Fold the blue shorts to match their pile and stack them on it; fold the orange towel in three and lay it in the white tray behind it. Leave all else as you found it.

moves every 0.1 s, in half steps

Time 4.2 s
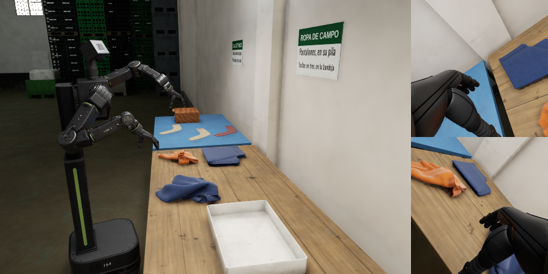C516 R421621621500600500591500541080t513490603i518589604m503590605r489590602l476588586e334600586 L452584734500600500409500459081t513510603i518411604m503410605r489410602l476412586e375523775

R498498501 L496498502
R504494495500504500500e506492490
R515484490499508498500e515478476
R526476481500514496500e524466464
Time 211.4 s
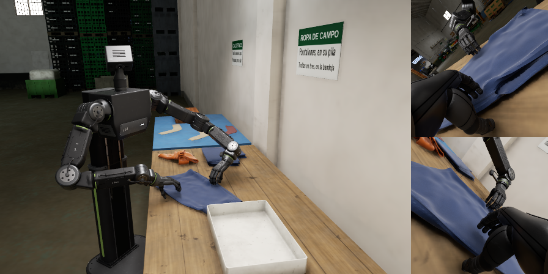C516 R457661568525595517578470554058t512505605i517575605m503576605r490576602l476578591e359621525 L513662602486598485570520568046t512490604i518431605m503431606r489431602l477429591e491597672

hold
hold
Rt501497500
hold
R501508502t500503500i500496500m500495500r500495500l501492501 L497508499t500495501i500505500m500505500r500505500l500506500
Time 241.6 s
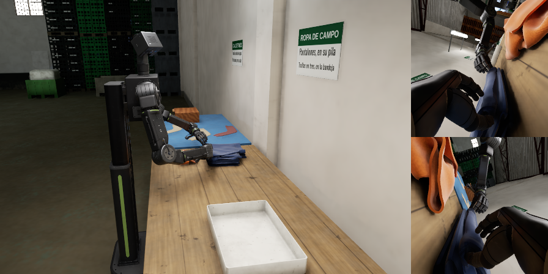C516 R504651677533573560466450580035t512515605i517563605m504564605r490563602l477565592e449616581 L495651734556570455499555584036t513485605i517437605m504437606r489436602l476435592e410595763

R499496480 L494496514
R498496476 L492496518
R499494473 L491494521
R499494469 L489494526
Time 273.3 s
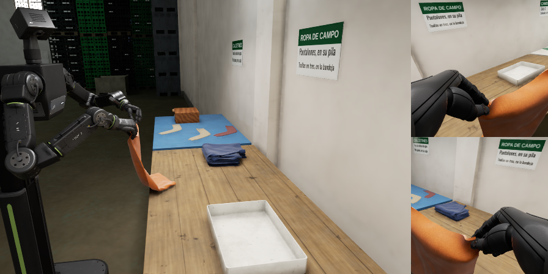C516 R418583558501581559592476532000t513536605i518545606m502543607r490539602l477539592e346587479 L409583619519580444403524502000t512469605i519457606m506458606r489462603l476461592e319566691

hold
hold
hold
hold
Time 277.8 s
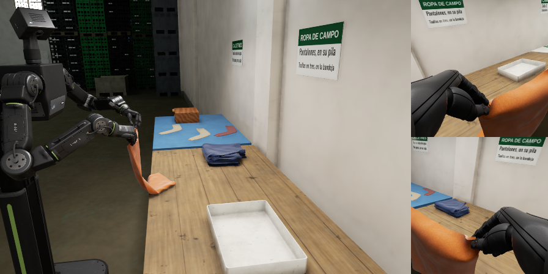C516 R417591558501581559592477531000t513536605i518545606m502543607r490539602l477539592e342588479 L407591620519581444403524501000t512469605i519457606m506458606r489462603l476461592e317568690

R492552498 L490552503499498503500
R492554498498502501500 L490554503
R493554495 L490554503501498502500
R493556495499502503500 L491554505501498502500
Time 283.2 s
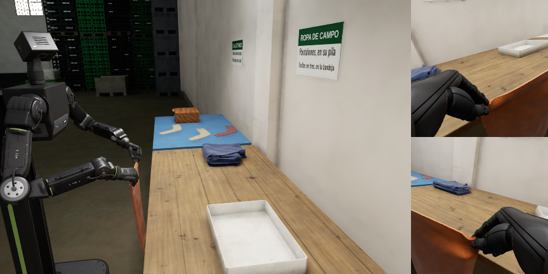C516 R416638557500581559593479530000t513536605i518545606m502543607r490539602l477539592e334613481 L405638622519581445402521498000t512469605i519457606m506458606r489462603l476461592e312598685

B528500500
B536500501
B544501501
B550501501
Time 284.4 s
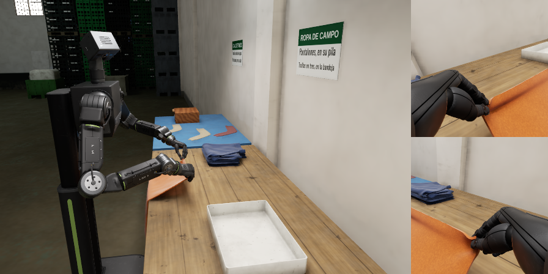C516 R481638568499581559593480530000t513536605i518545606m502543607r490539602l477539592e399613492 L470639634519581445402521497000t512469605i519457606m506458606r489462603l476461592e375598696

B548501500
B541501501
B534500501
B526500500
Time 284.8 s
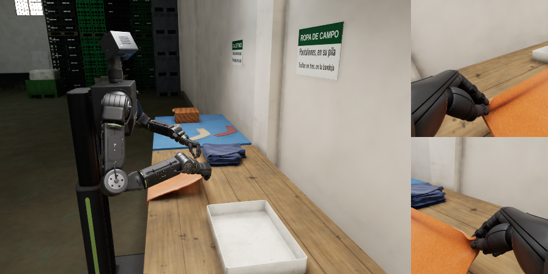C516 R499638572499581559593480530000t513536605i518545606m502543607r490539602l477539592e417613495 L488639637519581445402521497000t512469605i519457606m506458606r489462603l476461592e393598699

B517500500
hold
hold
hold
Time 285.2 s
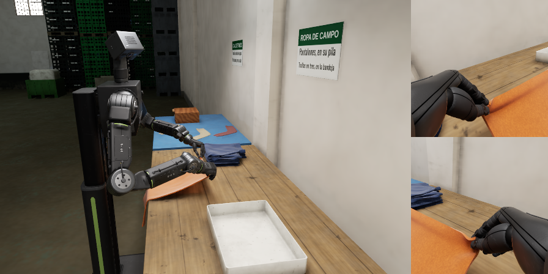C516 R503638572499581559593480530000t513536605i518545606m502543607r490539602l477539592e421613496 L492638637519581445402521497000t512469605i519457606m506458606r489462603l476461592e397598700

hold
hold
hold
hold
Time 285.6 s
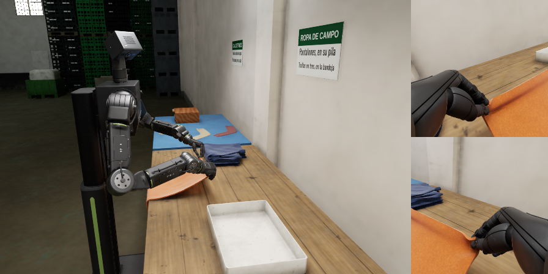C516 R503638572499581559593480530000t513536605i518545606m502543607r490539602l477539592e421613496 L492639638519581445402521497000t512469605i519457606m506458606r489462603l476461592e397598700

hold
hold
hold
hold
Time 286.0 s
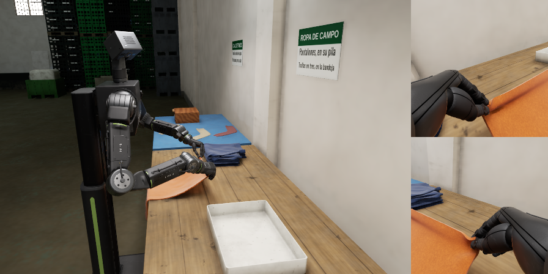C516 R503638572499581559593479530000t513536605i518545606m502543607r490539602l477539592e421613496 L491638637519581445402521497000t512469605i519457606m506458606r489462603l476461592e397598700

hold
hold
L497498499
hold
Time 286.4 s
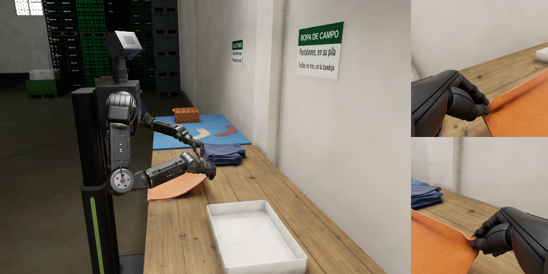C516 R503638572499581559593479530000t513536605i518545606m502543607r490539602l477539592e421613496 L492638637519581445402521497000t512469605i519457606m506458606r489462603l476461592e397598700

hold
hold
hold
hold
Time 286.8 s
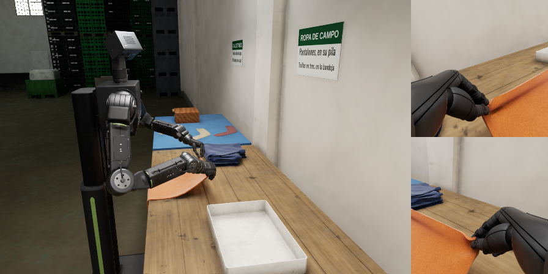C516 R503638572499581559593479530000t513536605i518545606m502543607r490539602l477539592e421613496 L492638637519581445402521497000t512469605i519457606m506458606r489462603l476461592e397598700

hold
hold
hold
hold
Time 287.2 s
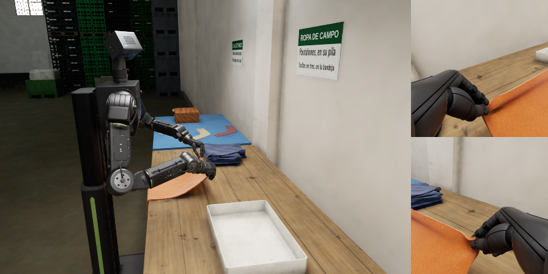C516 R503638572499581559593479530000t513536605i518545606m502543607r490539602l477539592e421613496 L492638637519581445402521497000t512469605i519457606m506458606r489462603l476461592e397598700

hold
hold
hold
hold
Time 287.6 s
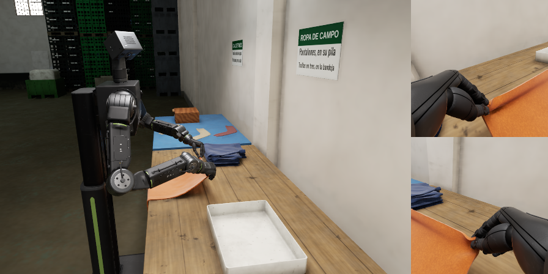C516 R503638572499581559593479530000t513536605i518545606m502543607r490539602l477539592e421613496 L492638637519581445402521497000t512469605i519457606m506458606r489462603l476461592e397598700

hold
hold
hold
hold
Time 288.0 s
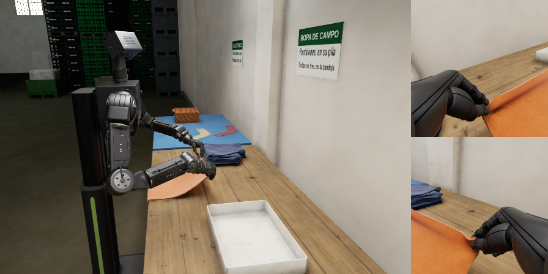C516 R503638572499581559593479530000t513536605i518545606m502543607r490539602l477539592e421613496 L492638637519581445402521497000t512469605i519457606m506458606r489462603l476461592e397598700

hold
hold
hold
hold
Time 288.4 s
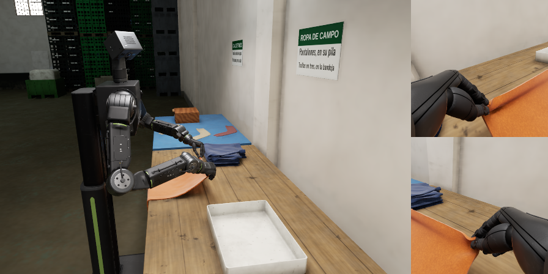C516 R503638572499581559593479530000t513536605i518545606m502543607r490539602l477539592e421613496 L492638637519581445402521497000t512469605i519457606m506458606r489462603l476461592e397598700

hold
hold
R507500501 L508500502
R520500503 L520500503
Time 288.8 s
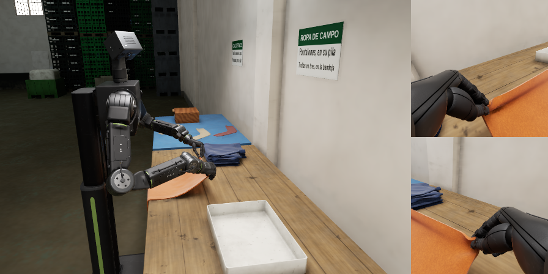C516 R503638572499581559593479530000t513536605i518545606m502543607r490539602l477539592e421613496 L492638637519581445402521497000t512469605i519457606m506458606r489462603l476461592e397598700

R530500505 L531500504
R537500505 L537500505
R540502506 L540500508501500502500
R541502505 L542500507
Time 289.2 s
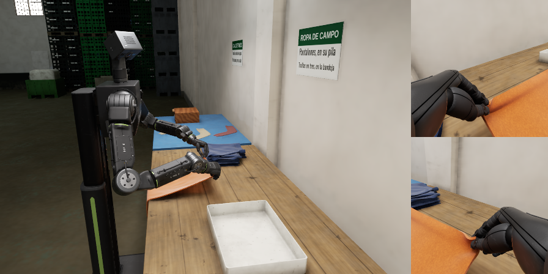C516 R509639574499581559593480530000t513536605i518545606m502543607r490539602l477539592e427614498 L498639638519581445402521497000t512469605i519457606m506458606r489462603l476461592e403598699

R546500505498502501500 L545500508
R548500506 L548500509
R549500508 L550500509
R549502508501500502500 L552502508501500502500
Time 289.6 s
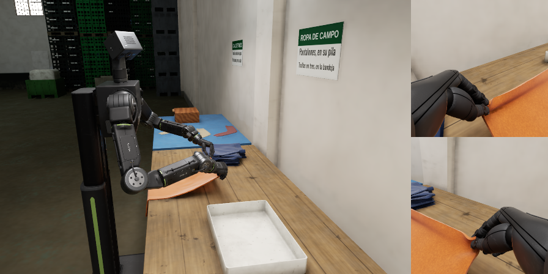C516 R518639575498581558593480530000t513536605i518545606m502543607r490539602l477539592e434614502 L506639640518581445402520497000t512469605i519457606m506458606r489462603l476461592e410598698

R551502507 L552502508
R553502506 L554500508
R554500508498500501500 L555500509
R554500508 L554500508500500500500
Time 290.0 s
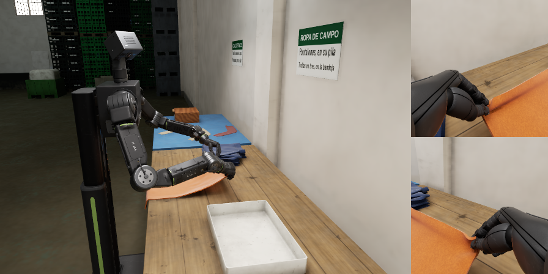C516 R527640576497581559593481530000t513536605i518545606m502543607r490539602l477539592e442613506 L516640641517582445402519498000t512469605i519457606m506458606r489462603l476461592e418598697

R552500508 L553500510
R552500508500502500500 L552500508
R551500507 L552500508501500502500
R550502505 L549500508
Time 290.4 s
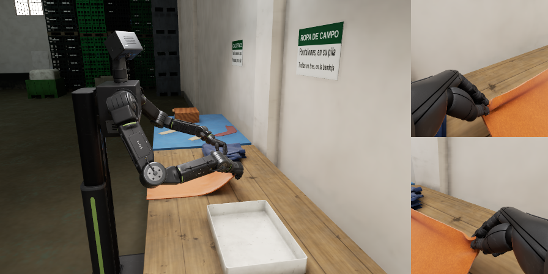C516 R536640578497581558594482530000t513536605i518545606m502543607r490539602l477539592e450612510 L525640643517582445402519498000t512469605i519457606m506458606r489462603l476461592e427597694

R547502507 L548500509
R544502506498502501500 L545500508500498500500
R541500505 L543500509500498500500
R540500506 L540500506
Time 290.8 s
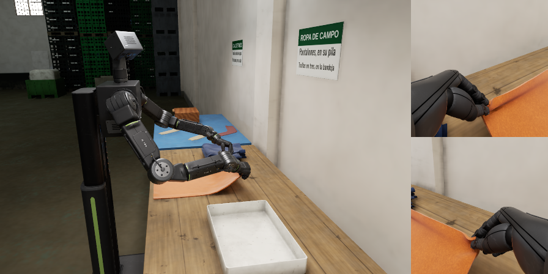C516 R544641579497581558594483530000t513536605i518545606m502543607r490539602l477539592e456610515 L534641644516582444402518498000t512469605i519457606m506458606r489462603l476461592e433596690

R537498505 L537500505501500502500
R530498505 L532500505
R519498501 L520500503
hold
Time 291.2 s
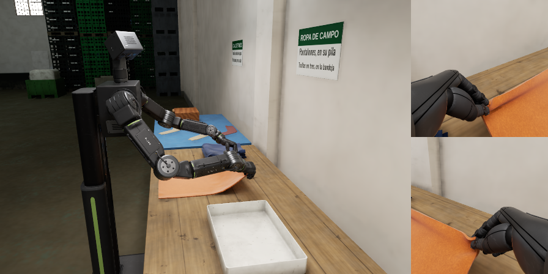C516 R550641580497581558594483529000t513536605i518545606m502543607r490539602l477539592e461608519 L540641645515582444401517498000t512469605i519457606m506458606r489462603l476461592e439595687

L500498500
hold
hold
hold
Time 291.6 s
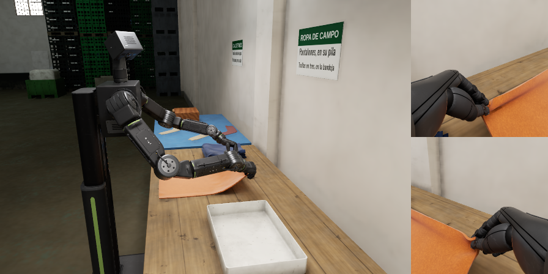C516 R551641580497581558594483529000t513536605i518545606m502543607r490539602l477539592e461608519 L540641645515582445401517498000t512469605i519457606m506458606r489462603l476461592e439595687

R493492499 L492492498
R485486497499498498500 L485484497501500497500
R478480496 L478480496501502497500
R475478495498498496500 L473478496503502496500e485488524
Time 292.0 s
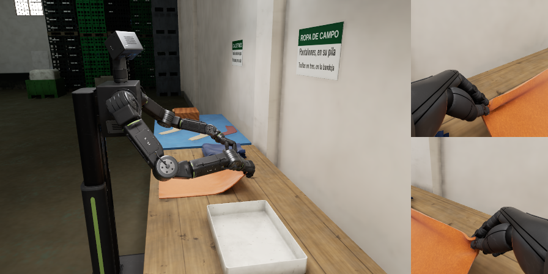C516 R548639580497582558594482530000t513536605i518545606m502543607r490539602l477539592e460608517 L538639645516582445402518498000t512469605i519457606m506458606r489462603l476461592e437595688

R472478494498498496500 L470478495
R472478494498498496500 L470478495504502498500
R469480494 L469478494
R468480495498498496500 L468478495504504498500
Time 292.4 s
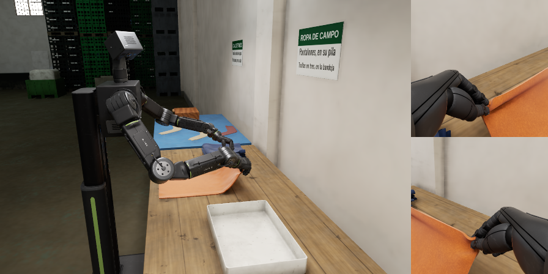C516 R544636579498583556593481531000t513536605i518545606m502543607r490539602l477539592e457609514 L533636644517583446402519499000t512469605i519457606m506458606r489462603l476461592e434593693

R465482494498496496500 L465480494503504496500
R463484495498496496500 L463482495503504496500
R460486494498496496500 L460486494503504496500
R459486495497496495500 L460488492503504496500
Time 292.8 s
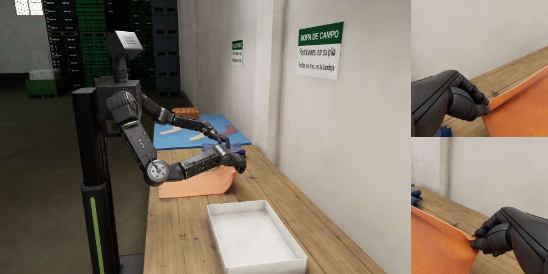C516 R538633578499583555592479533000t513536605i518545606m502543607r490539602l477539592e453610510 L527633643517583448402521502000t512469605i519457606m506458606r489462603l476461592e429593696

R457488491499494494500 L457488491504506495500
R455488492498494492500 L455488492504506495500
R454490490498494492500 L452488491506506494500
R452490491496494493500 L451490492505506493500
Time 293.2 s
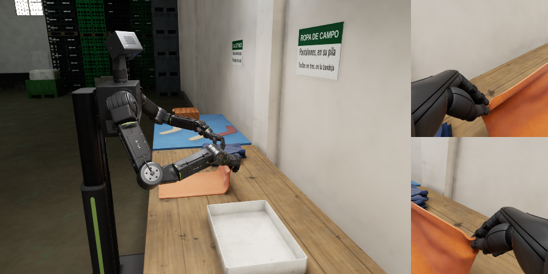C516 R531631577502584554590475536000t513536605i518545606m502543607r490539602l477539592e447611505 L520631642518584450403524506000t513469605i519457606m506458606r489462603l476461592e424592699

R453492493497494495500 L451492492505506493500
R453494493496494493500 L452494491503506494500
R453498493497492490500 L452500491505506493500
R452504491496492488500 L454504490507508492500
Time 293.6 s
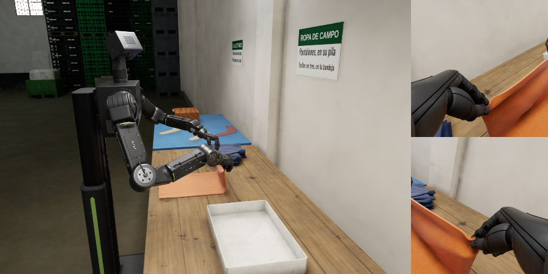C516 R523631576504585552587472540000t513536605i518545606m502543607r490539602l477539592e441611501 L512631640521585451405529510000t513469605i519457606m506458606r489462603l476461592e417592701

R452510491498492488500 L453510493508508489500
R453516493498492488500 L453514493508508489500
R455522492497492486500 L453520493508508489500
R455524492495492487500 L455526492508508489500
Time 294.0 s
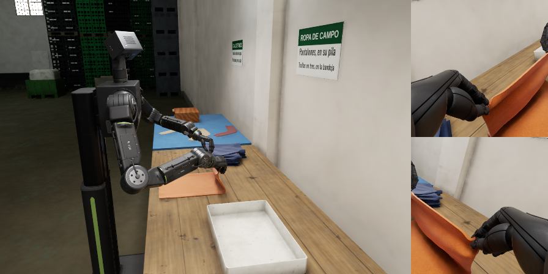C516 R515634575508585551583466544000t513537605i518545606m502543607r490539602l477539592e435611496 L504634639524586454407534515000t513469605i519457606m506458606r489462603l476461592e411593703

R457528491495494487500 L457528491507508487500
R457530491495494487500 L457530491507506487500
R458530493497494486500 L458528493508506489500
R458530493497494486500 L459528495508506489500
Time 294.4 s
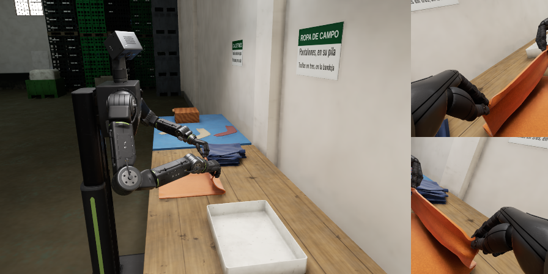C516 R508639573513586550578460548000t513537605i518546606m502543607r490539602l477539592e428610493 L498639638528586457411540520000t513469605i519457606m506458606r489462603l476461592e404595702

R460528494497494486500 L460528494508506489500
R462528493497494486500 L462528493507506487500
R465530494497494486500 L464530492507504487500
R465532494498496488500 L465530494507504487500
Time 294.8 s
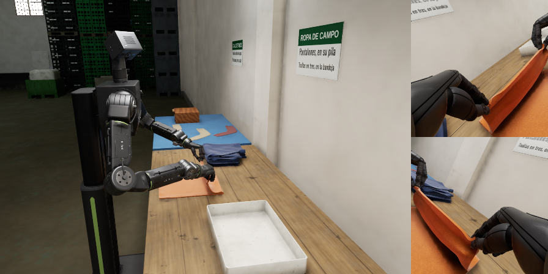C516 R502644572519585549573454551000t513537605i518546606m502543607r490539602l477539592e423609490 L492644637533585460414545525000t513469605i519457606m506458606r489462603l476461592e398598700

R467532493498496488500 L466530496507504487500
R468530495498496488500 L468530495507504487500
R468530495498496488500 L469532496506504490500
R472530494498496488500 L470532495506504490500
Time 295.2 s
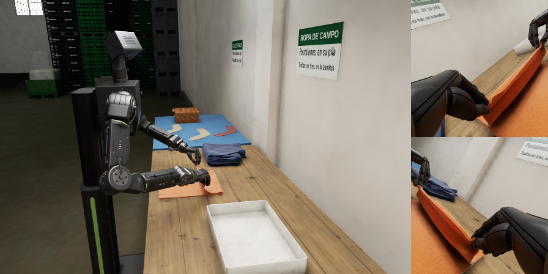C516 R497649572524584548568450553000t513537605i518546607m502543607r490539602l477539592e420607488 L486649636538584462418550529000t513469605i519457606m506458606r489462603l476461592e392601697

R472530494499496489500 L472530494506504490500
R475530495500498491500 L473528496504502491500
R475528495500498491500 L476526497502502492500
R478528496498498492500 L476526497502502492500
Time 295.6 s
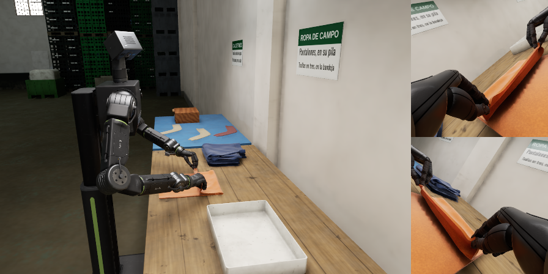C516 R493654571528583549564446554000t513537605i518546607m502543607r490539602l477539592e419606486 L483654635542583463422554531000t513469605i519457606m506458606r489462603l476461592e387603694

R479526495498498492500 L478526496503502494500
R480524497499500494500 L480526497503500494500
R480524497501500493500 L482524496502500495500
R483522498 L483522498502500495500
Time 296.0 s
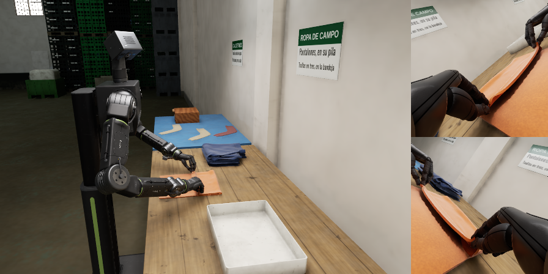C516 R490659570532581549562443555000t513537605i518546607m502543607r490539602l477539592e418605486 L479659635545582464424556532000t513468605i519457606m506458606r489462603l476461592e384605691

R489516497500498496500
L493508499501500497500
hold
R497502499
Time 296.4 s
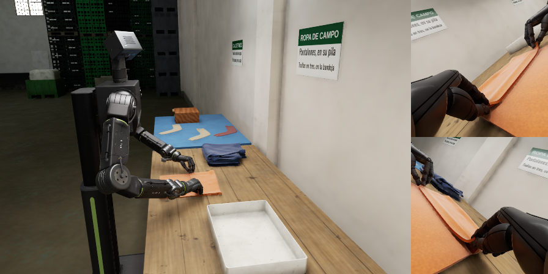C516 R489660570532581549560442555000t513537605i518546607m502543607r490539602l477539592e419605485 L478660634546581464425557533000t513468605i519457606m506458606r489462603l476461592e382606689

hold
hold
R500500500t503529484i498481491m502490494r500501500l499502500 L500498500t503469484i497517492m498510494r500498500l500498500
R501500502t501511494i499494497m501501498r499509501l497511501 L503496501t501486494i498504498m498500498r500495499l498491501
R504498503t499490500i500508499m501510499r499517501l498520501 L504496500t499505499i499489500m498488499r499482500l499484501
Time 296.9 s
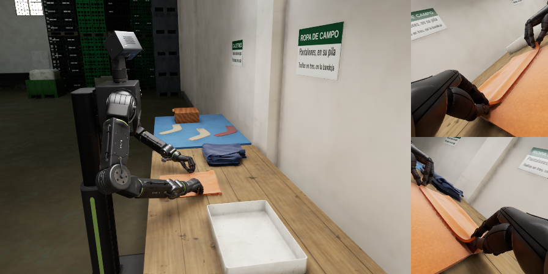C516 R489660570532581549560443555000t513537604i518548607m501544606r489543603l475545592e419605485 L479660635546581464425557533000t513468605i518456606m506456606r489459602l476456593e383606689

R504496503t499482500i499509499m502517500r499521501l499519500 L504494498t499513499i499485499m498486499r499481500l500481500
R505494504t499479500i499513498m502516499r501511499l501511499 L505494497t500515500i500484499m498488499r500485500
R505494504m502510499r501507499l501505499 L505494497t500511500i500490499m499490499r501492500l501493499
R503494505t500495500i500505500m501503499l502503499 L505494497t500504500i500496500m499495500l501496499
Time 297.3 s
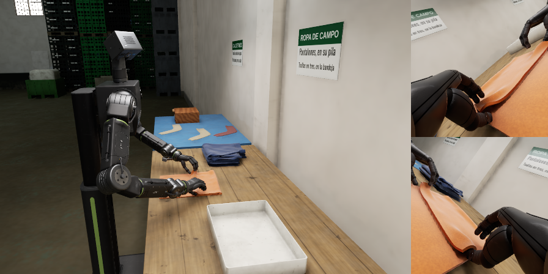C516 R490659571532581549561443555030t512518604i517560605m504561605r490558602l476560592e419605486 L480659634546581465425557533028t513481604i518440605m504441605r489441602l476440592e383606690

R502494504 L504492498
R499492503l501501500 L499492498
R497490499i500499500 L496490500i500501500
R492490493 L488492504
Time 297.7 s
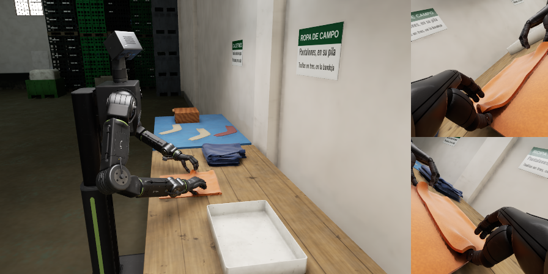C516 R490658571532581549561443555029t513519605i518560605m504560605r490560602l477562592e419606486 L480658634546581465425557533029t513481604i517440605m503440605r490440602l477438592e383606690

R486490487 L483490507
R480488484 L478488510
R476484481 L473484510
R480476484 L475476509
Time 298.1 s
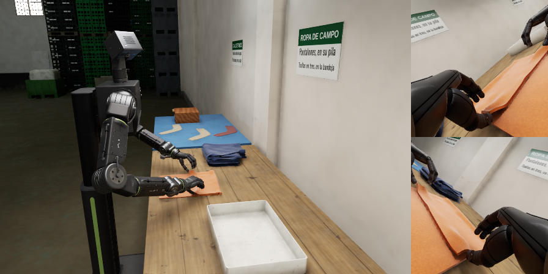C516 R487656568532581549561443555029t513519605i518560605m504560605r490560602l477562592e416603483 L476656636546581465425557533029t513481604i517440605m503440605r490440602l477438592e380604691

R482470487 L477470508
R487468489 L483468507
R489472492 L488470504
R493480495 L492482502
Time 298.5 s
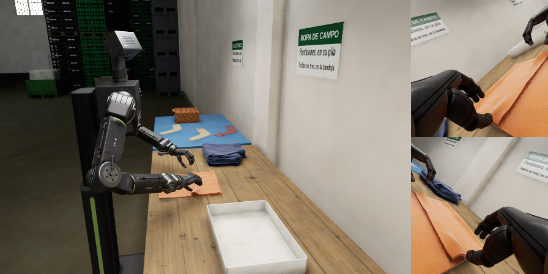C516 R485651567532581549561443555028t513519605i518560605m504560605r490560602l477562592e413601481 L474651637546581465425557533029t513481604i517440605m503440605r490440602l477438592e377600693

L496490502
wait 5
R500500500
hold
hold
hold
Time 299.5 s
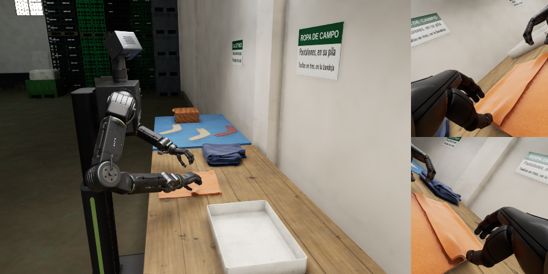C516 R485650567532581549561443555028t513519605i518560605m504560605r490560602l477562592e412600481 L473650637546581465425557533029t513481604i517440605m503440605r490440602l477438592e376600694

B496500500
B484500500
R496498500 B468500500
B455500500
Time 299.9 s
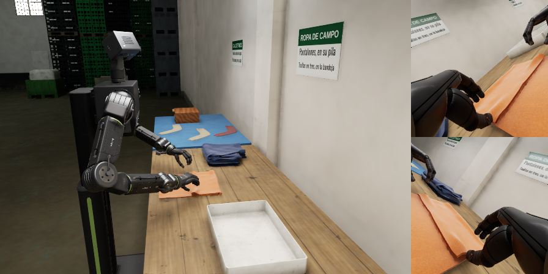C516 R480651566532581549561443556028t513519605i518560605m504560605r490560602l477562592e405600480 L468651636546581464424557533029t513481604i517440605m503440605r490440602l477438592e369600693

B448500500
B448500499
B454500499
B466500500
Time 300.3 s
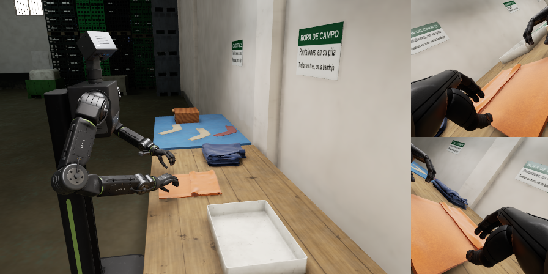C516 R456650562533581549560442555028t513519605i518560605m504560605r490560602l477562592e384601476 L445650632547581465425558533029t513481604i517440605m503440605r490440602l477438592e349600689

B483500500
hold
hold
L504502500
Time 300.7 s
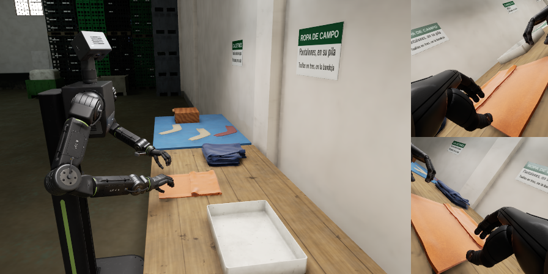C516 R454650561532581549561443555028t513519605i518560605m504560605r490560602l477562592e380601476 L442650632546581464425557533029t513481604i517440605m503440605r490440602l477438592e345600688

hold
hold
hold
hold
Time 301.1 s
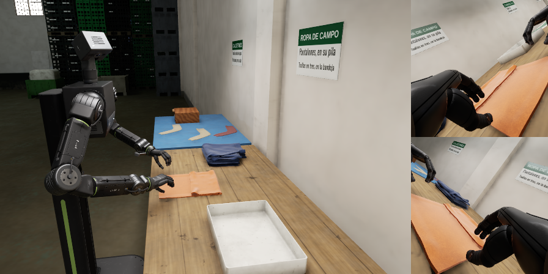C516 R453650561532581549561443555028t513519605i518560605m504560605r490560602l477562592e380601476 L441650631546581464425557533029t513481604i517440605m503440605r490440602l477438592e345600688

hold
R494500506497504504500t500496500i500504500m500504500r500504500l500504500 L497500495503496505500t500504500i500495500m500496500r500495500l500496500
R488498507492508506500t500493500i500507500m500506500r500507500l500507500 L492498493505492509500t500507500i500493500m500494500r500493500l500494500
R481498508488510511500t500494500 L487498489508488514500t500506500m500494500
